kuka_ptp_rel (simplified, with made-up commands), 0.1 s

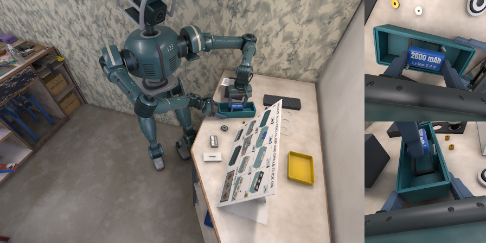R joints 80 -11 -121 97 -2 -43 -79, 328 268 18, 36 81 -46, 91 -41 0, 80. L joints 54 77 -58 123 82 -91 -161, 358 335 69, 0 0 -100, -41 -91 0, 69. Torso joints 341. Base. Camera 987 -227 830, -63 23 -74, 40 91 -6

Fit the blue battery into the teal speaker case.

R: PTP_REL {A1 0.00, A2 0.03, A3 0.00, A4 -0.05, A5 0.00, A6 0.10, A7 0.02}
R: GRIP(69.9)
L: PTP_REL {A1 0.50, A2 -2.92, A3 -1.11, A4 -1.51, A5 -1.93, A6 -3.98, A7 0.90}
L: GRIP(60.3)
